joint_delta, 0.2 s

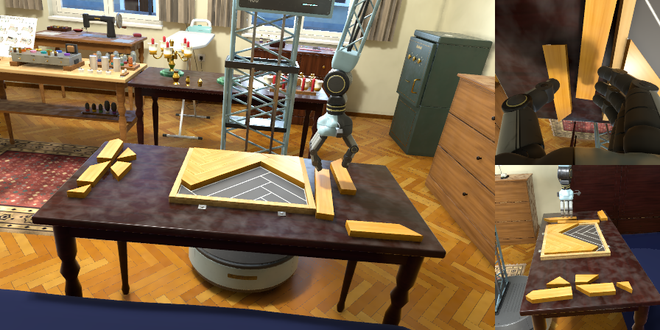R joints -35 71 -5 117 142 16 -15, 481 264 89, 1 11 -99, -7 -99 -11, 66, tips 0 -46 176, 30 44 178, 0 44 178, -30 44 178. Torso joints 829. Camera 1653 -26 612, -90 0 -43, -4 100 8

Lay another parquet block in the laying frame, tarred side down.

R557502535436449392526501t500499500i500500500m500500500r500500500
